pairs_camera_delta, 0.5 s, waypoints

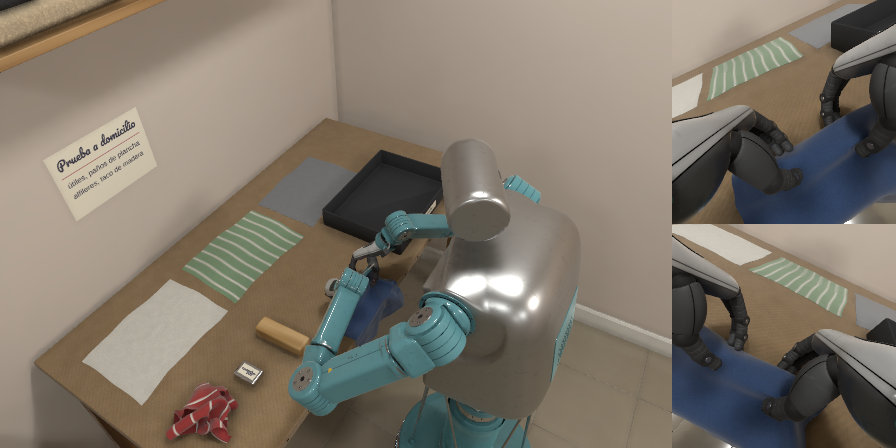R 86 171 1530, 0 94 35, -81 -21 54, 43, tips 15 18 124, 21 75 125, 4 76 125. L 35 222 1479, 37 53 76, 81 20 -54, 28, tips 15 -26 124, 21 -66 125, 4 -72 125. Base. Camera 2006, -6 -73 -68

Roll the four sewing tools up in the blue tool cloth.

R: position x=+1 y=+4 z=+4 rotation rx=+2.1 ry=-1.9 rz=+1.9 grip=-15 thumb thumb_x=+0 thumb_y=+4 thumb_z=+0 index index_x=+0 index_y=-2 index_z=+0 middle middle_x=+0 middle_y=-2 middle_z=+0 | L: position x=-1 y=-1 z=+0 rotation rx=+1.2 ry=-1.0 rz=+1.0 grip=+16 thumb thumb_x=+0 thumb_y=+11 thumb_z=+1 index index_x=+0 index_y=-12 index_z=+1 middle middle_x=+0 middle_y=-6 middle_z=+1 | base forward=+0 left=+0 turn_left=+0.0
